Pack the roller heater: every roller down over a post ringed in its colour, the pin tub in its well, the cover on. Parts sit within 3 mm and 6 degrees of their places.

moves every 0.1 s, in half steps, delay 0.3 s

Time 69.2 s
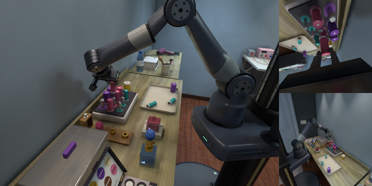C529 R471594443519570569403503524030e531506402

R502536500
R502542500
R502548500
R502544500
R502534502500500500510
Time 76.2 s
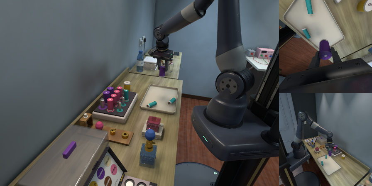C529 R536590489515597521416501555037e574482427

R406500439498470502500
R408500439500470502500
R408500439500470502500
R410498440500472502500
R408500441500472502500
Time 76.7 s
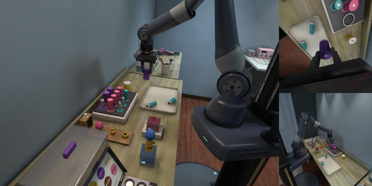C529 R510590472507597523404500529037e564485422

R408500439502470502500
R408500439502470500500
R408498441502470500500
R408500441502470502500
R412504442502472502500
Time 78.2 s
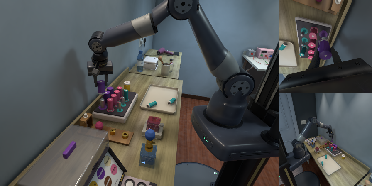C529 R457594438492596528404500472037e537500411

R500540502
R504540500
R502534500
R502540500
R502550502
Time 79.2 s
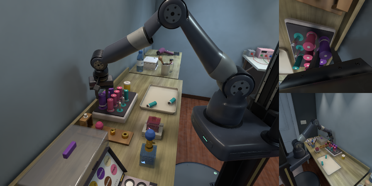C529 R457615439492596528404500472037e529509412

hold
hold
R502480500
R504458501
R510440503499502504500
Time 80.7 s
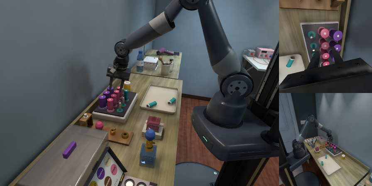C529 R475604445479597509402478501042e548493418

R559500519473524509500
R561498519473524509500
R559498517473522509500
R561498519473522507500
R559500519473522507500
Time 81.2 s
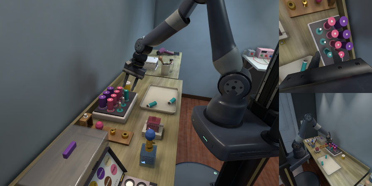C529 R493603451467594490410471532039e561487426

R559500519470522506500
R559500519470520506497
R561504519470520504500
R561510519470520504496
R559520519470520502500
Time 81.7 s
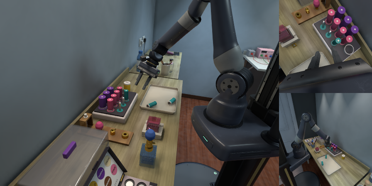C529 R509603456456586474421477557039e570486433

R559530521468520502500
R555548518472516501500
R548566516474514501500
R529564509484508500500
R513548504494504499500
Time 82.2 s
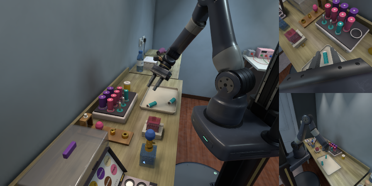C529 R524610461448575460434494574035e574492448

R504528500
hold
hold
hold
hold
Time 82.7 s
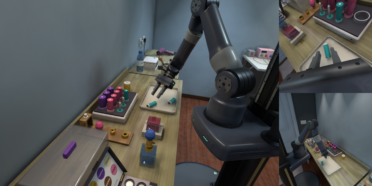C529 R528621462446572456437500577035e573500459

hold
R500500498
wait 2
R500498498
hold
R500502498
R502514500
R504526501
R504542503
R502552502
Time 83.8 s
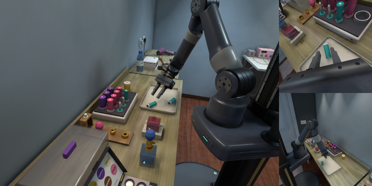C529 R528622462446572456437500577035e572501460

R500546500
R500532498500500500480
R502518498
R502506500
hold
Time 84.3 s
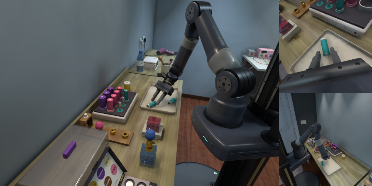C529 R529633462446572456437500577031e569510467

hold
R500480500
R500454498502500500500
R495422495506498501500
R489402493512494501500
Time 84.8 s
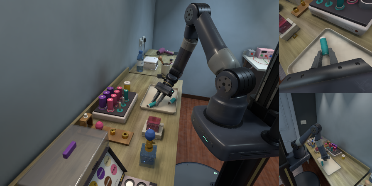C529 R529633462446572456437500578023e570509467

R481396490522492499500
R472408487530490500500
R468428486534488502500
R466442486536486500500
R468458488534486498500
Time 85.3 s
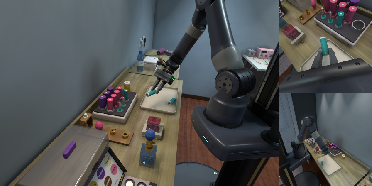C529 R525609461448578465433488573023e575489445

R468466488536486498500
R468474488536486498500
R468478488536484498500
R468482488536484496500
R468486488534486494500
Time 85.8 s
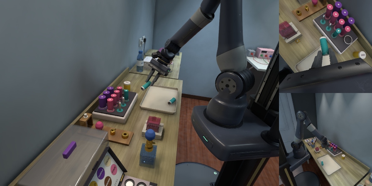C529 R516598457453587487424467556023e579481425

R468488488533486492500
R469490490533484492500
R472492489531486492500
R475494491527488493500
R477494491525488491500
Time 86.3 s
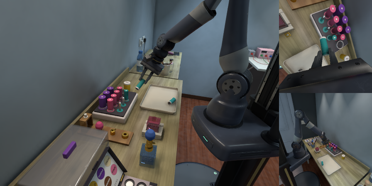C529 R508594454459591510414458531023e579479416

R477494491525488491500
R477494491525488491500
R477494491527488489500
R473494491531488486500
R471492490531486486500
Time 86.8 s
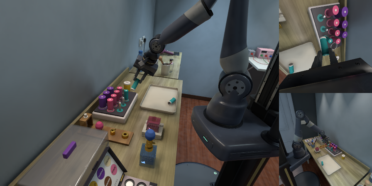C529 R501593452464590526409460512023e576479413

R471492490533486486500
R469492490532486484500
R468494488532486482500
R468494488532486482500
R470496488532488482500
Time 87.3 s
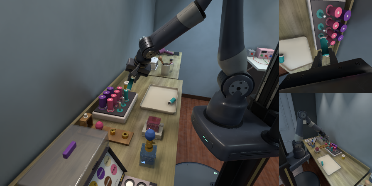C529 R493591449472583549404474488023e567482409

R472498487528490480500
R477504491522490483500
R485508494517492490500
R494506497
R500500498502500498500
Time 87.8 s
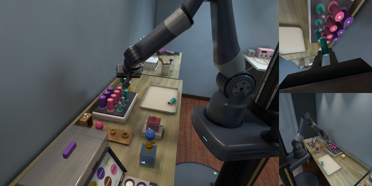C529 R485591445479572567404497473023e555487404

R502498502
R502500502500500500500
hold
hold
hold
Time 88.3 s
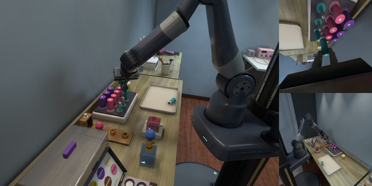C529 R484591445480569569404500472023e553488403

hold
hold
R502500504
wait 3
R502512500502500500500
R502526498
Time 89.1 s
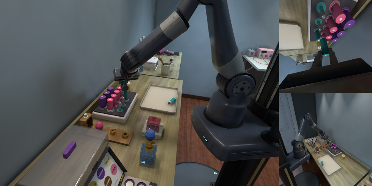C529 R484592446480569569404500472023e553488403

R502538498
R502542500
R502540502
R502538500
R502542500
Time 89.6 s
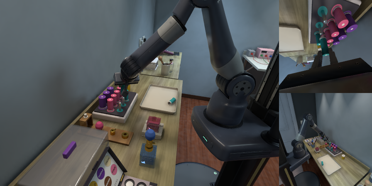C529 R484599445480569570404500472023e547491403

R500548500
R500544502
R500536500500500500510
R502518500500500500509
R502504500
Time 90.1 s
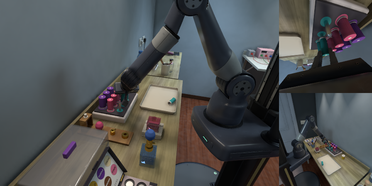C529 R484611445480569570404500472023e539498403

hold
hold
hold
R502478502
R502456502
R510438503496502502500
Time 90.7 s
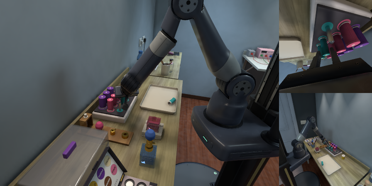C529 R484614445480569570404500472032e537499403

R519434506491504505500
R536454514481506510500
R549482518471508514500
R555496521467512514500
R555498519467512512500
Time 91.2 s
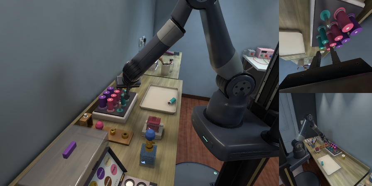C529 R488600446479573565403494475032e551489405

R555500518467512512500
R555502518467512512500
R553502518471512510500
R548500516473512507500
R542500513475510507500
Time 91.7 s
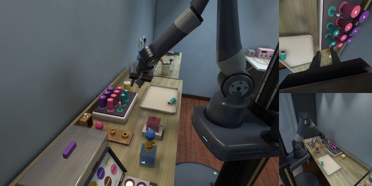C529 R503600451475587543403476490032e567482412

R538500513476510505500
R538500512478510505500
R538500512476510505500
R540500511476510503500
R544502513474512503500
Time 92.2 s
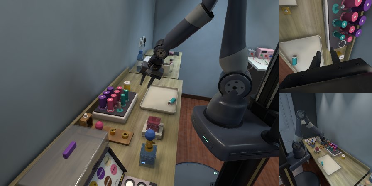C529 R514600455472593525405470507032e576479415

R548500516470512504500
R553500518468514504500
R555498518466514504500
R554500516466514502500
R555502518466514502500
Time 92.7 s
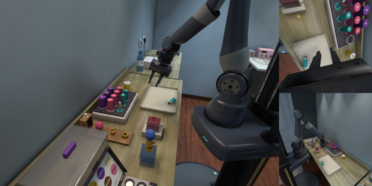C529 R526600459470595503408470526032e582479419

R555506518466516500500
R555510518468514498500
R555516518468514498500
R557526517465514496500
R555538518465514496500
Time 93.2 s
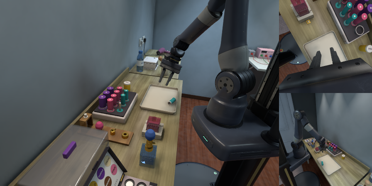C529 R541601464467592478414480546032e585481430

R548560514469512496500
R540578511475508495500
R523570507485504496500
R510552503
R504528500
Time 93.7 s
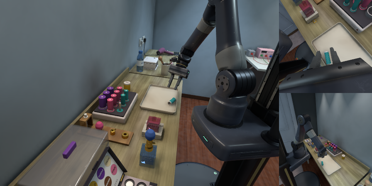C529 R554614468465583456419498559032e585492453

hold
R500500498
hold
hold
R498500500504502498500
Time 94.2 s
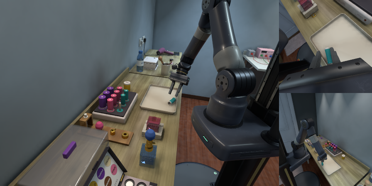C529 R556621468466582454420500560032e585497459

R498500500507502495500
R498502500511500491500
R498506498515500488500
R498518500515502490500
R498530500513502490500
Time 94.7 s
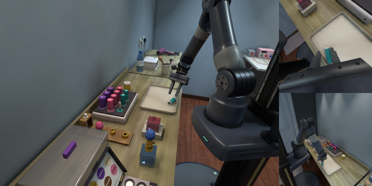C529 R556622468469585458420500560032e583495457

R498544500
R498548498
R500542498
R502530500502500500482
R500516500
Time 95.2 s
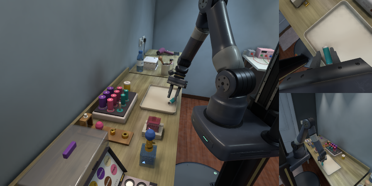C529 R555631468474590466421500561032e579498460

hold
R500500500
hold
hold
hold
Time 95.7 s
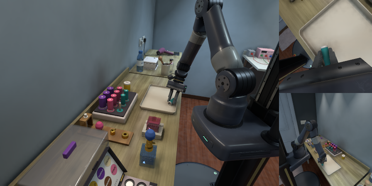C529 R555635468474591467421500561023e578501463

hold
R500478498
R498452498
R489424493506496503500
R480406488513492506500
R466410482521488507500
R453422476528484511500
R448444474530482512500
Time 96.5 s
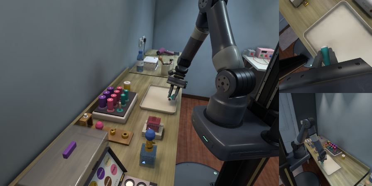C529 R554625468474591468420498560023e580494455

R449458476531482510500
R447470476531482510500
R447478476531482510500
R449484476533484508500
R446488474535484506500
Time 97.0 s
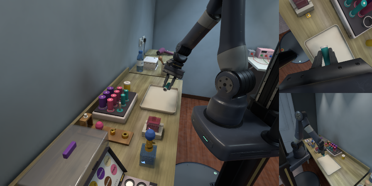C529 R541606462468594491413475543023e584480426

R449492476533482506500
R451494478533482504500
R459496481529486503500
R466496484523490503500
R476498489514494502500
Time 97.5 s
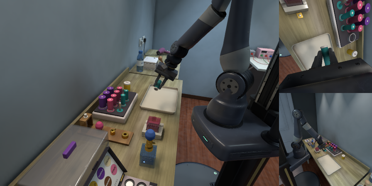C529 R527603456463592514410461518023e582478416

R483498492510494501500
R487498496508496499500
R489500495508496499500
R491500495506498501500
R491500495506498501500
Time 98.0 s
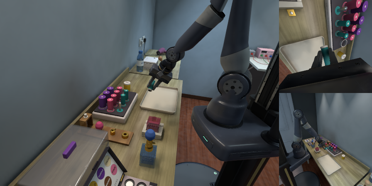C529 R520602452460588526409458503023e580478414

R492500497506498499500
R492500497506498499500
R491498495506498501500
R491498495508496501500
R489500495508496499500
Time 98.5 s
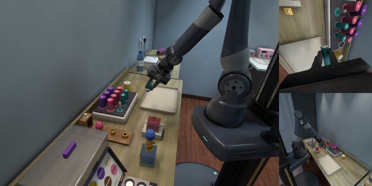C529 R517602451459586530409458498023e578479413

R485500494510496499500
R477498491516494500500
R470498488520492500500
R459496481526490499500
R451496476534486498500
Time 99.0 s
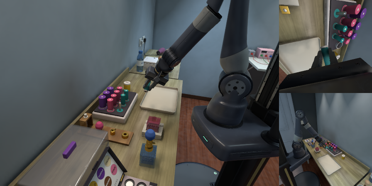C529 R514602449459584535409459491023e575479412

R446494474536486498500
R448494474536486498500
R450496474536488496500
R448496474537488493500
R450496474535490494500
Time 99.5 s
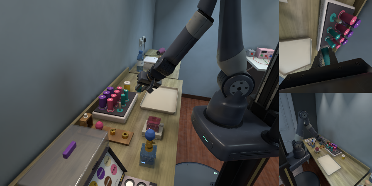C529 R502602444456572553411466471023e562483407

R450496474535490494500
R450494474537492491500
R455494475535494492500
R463496480527494493500
R474498487518496496500
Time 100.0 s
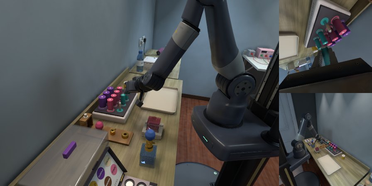C529 R488601437453554570413486453023e547492397

R487498496510498499500
R498498498504498500500
hold
hold
R502514502
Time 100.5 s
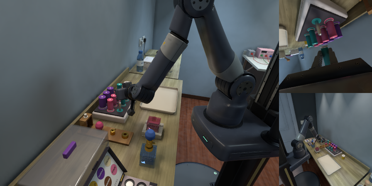C529 R480600433453542578415500448023e540497392

R504528500
R502540500
R502542500
R502542502
R502536502
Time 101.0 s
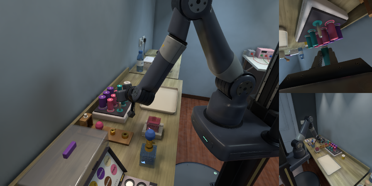C529 R480604433453542577415500448023e537501392

R502542502
R500550500
R500544500
R502534502500500500510
R502518502500500500509
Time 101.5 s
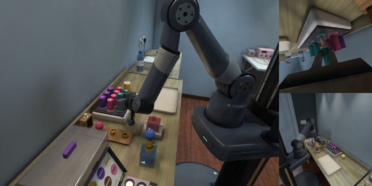C529 R480616433453542577415500448023e528510390

hold
hold
hold
hold
hold
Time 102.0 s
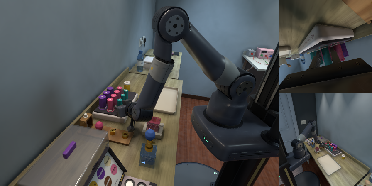C529 R480622433453542578415500448033e525514390

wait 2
R502478500
R502454500
R502426502
R501410508498500498503
R502418534487502496500
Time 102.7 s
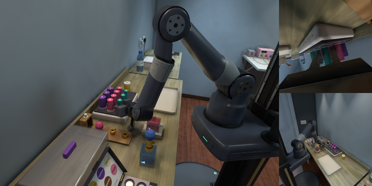C529 R480619433453542577415500448032e528510390

R504444564477504491506
R506470584471504490500
R505486588466504488503
R504494582468504488500
R505498572472504489500
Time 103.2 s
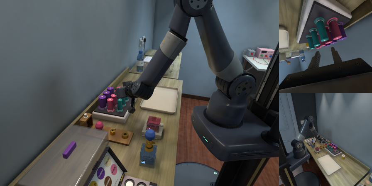C529 R481601439455551574414499449039e543495398

R505500560477504491500
R504500552481504490504
R504500548483504492500
R503500544483502492500
R503500542483502492500
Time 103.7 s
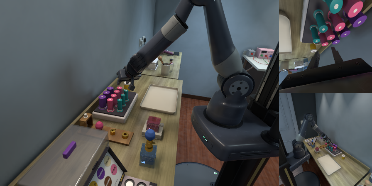C529 R482600461465574557411493454045e553489415

R503500542485504492504
R506502546483504492500
R506502550481504490503
R505500560478504489500
R504502566474506487504
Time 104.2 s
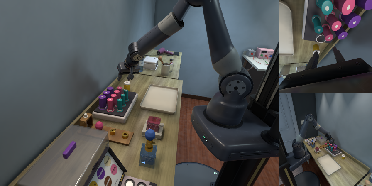C529 R482600473473585546409493458050e553491423

R505502576470506486500
R506506582468506484503
R508516584468508484500
R508530584470508484503
R507552574474508485500
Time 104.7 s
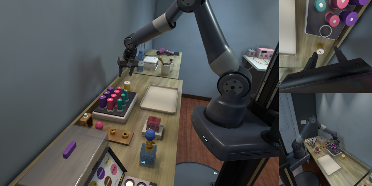C529 R483601491485596525407494465060e549499438

R505568558480506486500
R502564534487504492500
R502550514
R500524502
R502506500
